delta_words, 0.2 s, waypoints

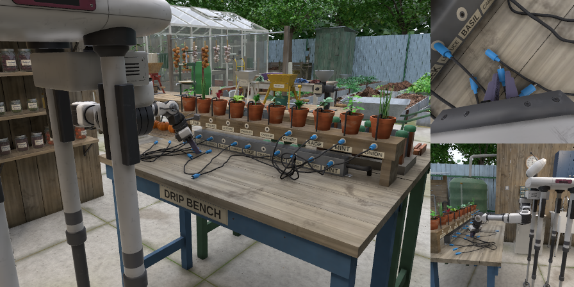R -90 416 1439, 49 87 8, 16 0 -99, 13. Base. Camera 438, 0 26 97, 100 1 0

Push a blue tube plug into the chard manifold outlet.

R right 10 up 24 near 7 ccw 2 close 13
